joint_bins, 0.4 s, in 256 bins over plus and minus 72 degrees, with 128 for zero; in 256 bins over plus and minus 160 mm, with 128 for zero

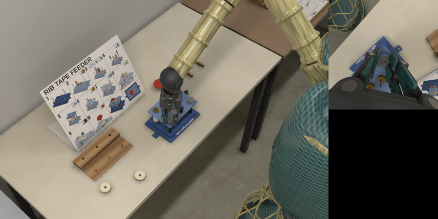R joints 133 15 47 115 -56 -52 143, 613 35 117, 0 0 -100, 95 32 0, 24. Torso joints 571. Base. Camera 154 985 1486, 28 -56 -78, -89 -46 0

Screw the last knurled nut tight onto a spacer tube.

128 129 128 128 128 128 128 128 128 128 128 128
